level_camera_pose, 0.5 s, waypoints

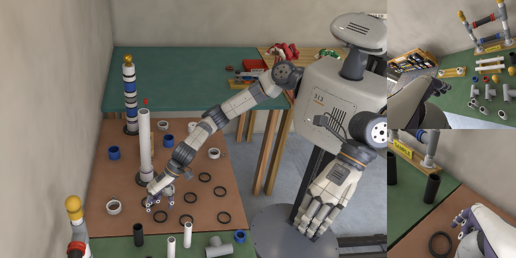R -74 975 799, 7 97 -24, -94 -1 -33, 41, tips 15 9 125, 15 85 126, 6 44 75, -10 40 66, -22 39 60. L 303 599 495, 0 100 0, 73 0 68, 96, tips 15 12 123, 21 -106 124, 4 -106 125, -13 -107 122, -28 -104 102. Camera 1015, 3 61 80, 100 -5 0
R482744450507597476406499467041t500500500i500500500m500500500r500500500l500500500 L576650374500600500573500568096t500500500i500500500m500500500r500500500l500500500

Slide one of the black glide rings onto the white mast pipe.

R482749449507597476406499467032t500508500i500492500m500500498r500500499l501500498 L576650374500600500573500569096
